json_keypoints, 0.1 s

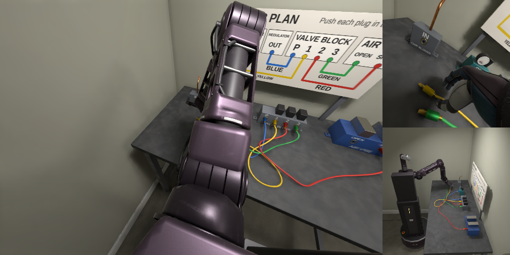R 168 -589 42, 12 -2 -99, -28 -96 -2, 29, tips 13 19 104, 20 60 105, 5 60 105, -9 34 56, -17 33 50. Base. Head -71 48. Camera 75 -78 533, 22 -63 -74, -95 -32 0
{"arm": {"points": [153.1, -587.1, 160.6, 174.6, -565.8, 41.9, 160.9, -612.7, 41.1], "thumb": [12.5, 18.7, 104.0], "index": [19.7, 60.0, 104.8], "middle": [5.4, 60.4, 105.3], "ring": [-8.5, 33.8, 55.9], "little": [-17.5, 32.7, 49.8]}, "base": [0.0, 0.0, 0.000], "head": [-1.241, 0.835]}

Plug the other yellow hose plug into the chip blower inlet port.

{"arm": {"points": [167.3, -590.7, 147.0, 188.2, -569.7, 28.2, 174.0, -616.8, 27.5], "thumb": [12.5, 18.5, 104.0], "index": [19.7, 60.2, 104.9], "middle": [5.3, 60.2, 104.6], "ring": [-8.6, 33.9, 56.1], "little": [-18.0, 32.5, 49.1]}, "base": [0.1, -0.1, -0.001]}
